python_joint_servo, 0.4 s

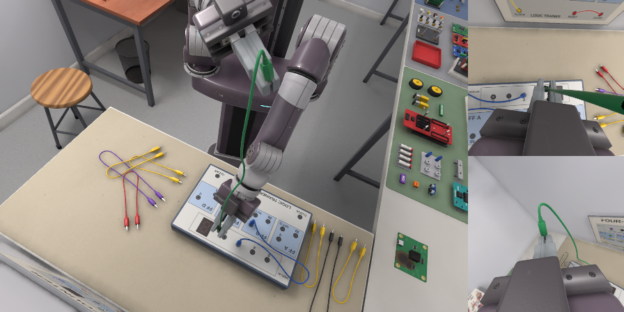R joints -11 2 11 73 59 32 -36, 568 17 585, 75 62 -23, 50 -76 -42, 3. L joints -16 49 -12 95 27 14 -35, 625 3 156, 52 -26 -82, -45 -89 0, 11. Torso joints 713. Base. Camera 841 -3 806, -56 0 -83, -18 97 12
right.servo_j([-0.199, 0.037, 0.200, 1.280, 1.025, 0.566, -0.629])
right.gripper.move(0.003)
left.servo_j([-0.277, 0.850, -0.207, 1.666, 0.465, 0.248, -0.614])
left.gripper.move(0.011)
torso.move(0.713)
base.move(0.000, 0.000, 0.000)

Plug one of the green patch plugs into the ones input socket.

right.servo_j([-0.195, 0.025, 0.238, 1.296, 1.087, 0.549, -0.702])
right.gripper.move(0.000)
left.servo_j([-0.263, 0.831, -0.182, 1.713, 0.723, 0.197, -0.888])
left.gripper.move(0.000)
